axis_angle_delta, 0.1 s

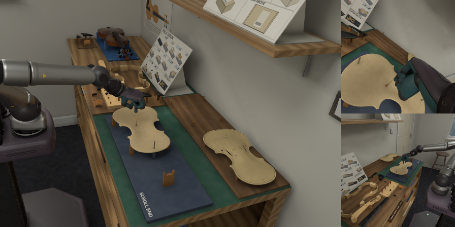R 483 -140 133, 18 4 -98, 98 0 18, 0, tips 21 44 81, 17 46 124, 6 44 74, -10 41 67, -22 38 60. Base. Camera 164 -1165 775, 36 78 -52, 92 -38 8

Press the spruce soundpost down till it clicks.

position: 0.0 -0.2 -0.5; rotation: 0.28 -0.96 0.06 8.0; thumb: 0.0 0.0 0.0; index: -0.1 0.2 0.1; middle: 0.0 0.0 0.0; ring: 0.0 0.0 0.0; little: 0.0 0.0 0.0
